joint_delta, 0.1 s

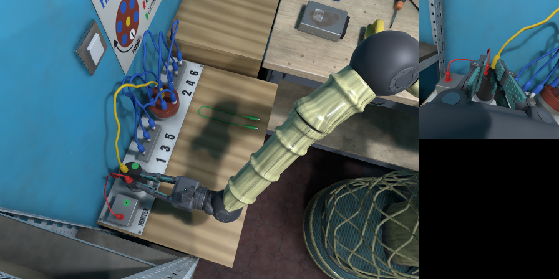R joints 115 -7 30 83 30 66 142, 1012 68 156, 98 -15 -9, -15 -99 -1, 20. Torso joints 583. Camera 827 220 953, 4 -36 -93, -99 -15 2

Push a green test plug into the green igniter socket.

R553526539557622420411500
